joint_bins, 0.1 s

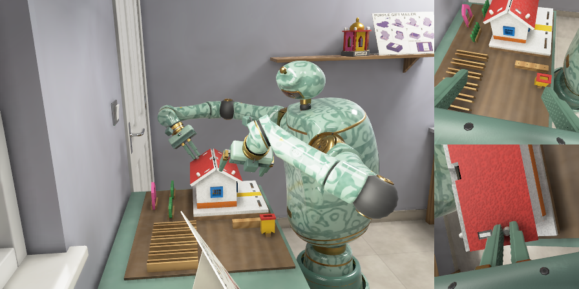R joints 108 47 -95 74 -102 138 77, 489 -271 984, -53 37 -76, 82 0 -57, 11. L joints 50 90 -11 132 156 -82 -23, 365 234 1092, 17 -70 -69, -98 -4 -20, 110. Torso joints 239. Base. Camera 515 1301 1479, -7 -96 -28, -100 8 -3

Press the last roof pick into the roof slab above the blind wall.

128 128 128 128 128 128 128 51 128 128 128 128 128 128 128 255 128 128 128 128
